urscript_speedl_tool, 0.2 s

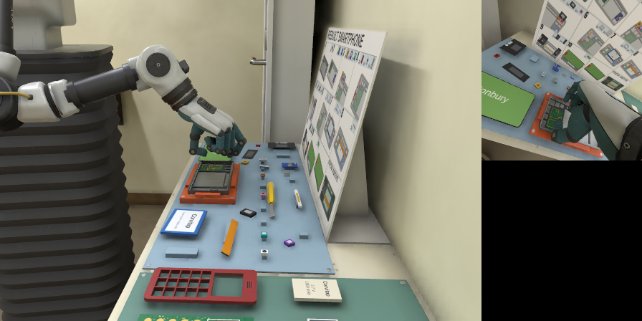R -50 272 777, 1 99 13, 99 1 -14, 25, tips 16 19 107, 16 74 108, 6 43 74, -10 40 65, -21 39 59. Base. Camera 1132, 0 34 94, 100 0 0

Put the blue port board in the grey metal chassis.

speedl(in_tool([0.053, 0.117, -0.009, -0.12, 0.15, 1.10]), a=5)
rq_move(208)
set_thumb([0.003, -0.010, -0.003])
set_index([0.005, -0.019, 0.000])
set_middle([0.000, 0.000, 0.000])
set_ring([0.000, 0.000, 0.000])
set_little([0.000, 0.000, 0.000])
set_base([0.000, 0.000, 0.00])
